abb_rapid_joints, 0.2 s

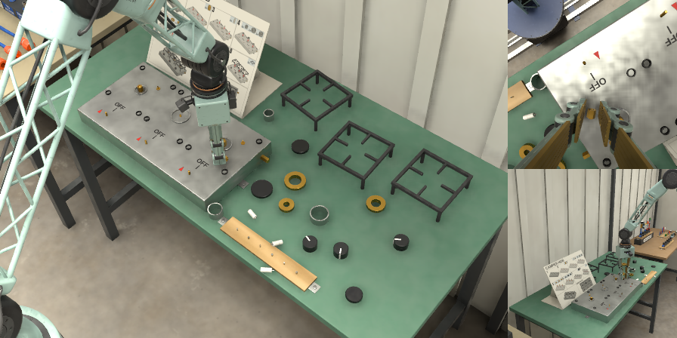R joints -8 41 108 0 32 47, 754 100 91, -3 -1 -100, 63 78 -2, 26. Torso joints 147. Camera 22 -810 1435, 43 46 -78, 67 -74 -6
MoveAbsJ [-7.9,41.5,108.1,-0.2,32.2,47.2], vmax, fine, tool0;
g_MoveTo 26.3;
Set_torso [147.0];

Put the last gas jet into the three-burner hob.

MoveAbsJ [-7.3,41.1,107.1,1.1,34.0,39.1], vmax, fine, tool0;
